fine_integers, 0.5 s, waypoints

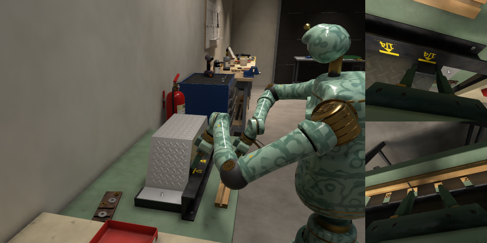R 445 -149 57, 46 7 -88, -16 99 0, 60. L 544 95 136, 46 9 -89, -17 99 1, 47. Base. Camera 152 1106 667, 38 -87 -31, -92 -40 0
44473,-14883,5656,-2117,26452,514,6021,54360,9539,13596,-2274,26518,656,4721,0,0,0

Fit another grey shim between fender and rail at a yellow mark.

44493,-14920,5685,-2106,26445,530,6021,54362,9530,11618,-2284,26606,587,3721,-63,-6,9
